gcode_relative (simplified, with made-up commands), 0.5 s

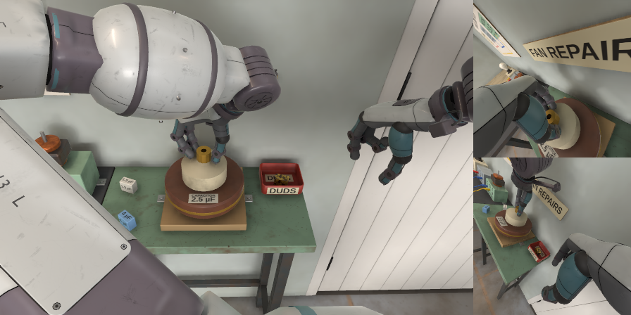R 541 -22 1016, 0 0 -100, 88 48 0, 35, tips 21 20 154, 21 96 155, 9 54 92. L 642 312 956, 1 -2 -100, -47 -88 1, 38, tips 22 -28 154, 33 -87 154, 9 -87 154. Base. Camera 75 273 1432, 75 -5 -65, -3 -100 4

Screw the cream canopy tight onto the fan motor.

T1 G91 G1 X0.0 Y0.0 Z0.0 A0.0 B0.0 C0.0 S35.1
T2 G91 G1 X-0.5 Y-1.0 Z0.1 A0.1 B-0.1 C28.0 S38.6
